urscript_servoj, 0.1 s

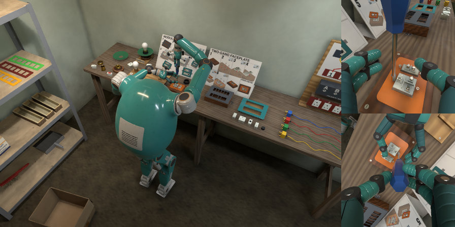R joints 114 25 -67 71 97 -99 33, 494 66 1042, 0 3 -100, 78 62 1, 15, tips 0 -17 145, 12 14 146, -12 15 146. L joints 31 37 -13 113 82 -53 52, 491 68 915, 37 -87 -33, -92 -39 -1, 49, tips 0 34 145, 12 -33 146, -12 -32 146. Torso joints 449. Base. Camera -874 -666 2171, 59 34 -73, 50 -87 0
servoj([1.9982, 0.4397, -1.1643, 1.2443, 1.6931, -1.7261, 0.5815]) # right
rq_move(224) # right
set_thumb([0.000, -0.017, 0.145]) # right
set_index([0.012, 0.014, 0.146]) # right
set_middle([-0.012, 0.015, 0.146]) # right
servoj([0.5474, 0.6540, -0.2258, 1.9720, 1.4236, -0.9210, 0.9066]) # left
rq_move(156) # left
set_thumb([0.000, 0.034, 0.145]) # left
set_index([0.012, -0.033, 0.146]) # left
set_middle([-0.012, -0.032, 0.146]) # left
set_torso([0.449])
set_base([0.000, 0.000, 0.0000])

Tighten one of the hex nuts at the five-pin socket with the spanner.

servoj([2.0096, 0.4441, -1.1924, 1.2432, 1.7097, -1.7019, 1.0748]) # right
rq_move(254) # right
set_thumb([0.000, -0.005, 0.140]) # right
set_index([0.012, 0.007, 0.144]) # right
set_middle([-0.012, 0.005, 0.142]) # right
servoj([0.5465, 0.6530, -0.2266, 1.9694, 1.4246, -0.9207, 0.9042]) # left
set_index([0.012, -0.032, 0.146]) # left
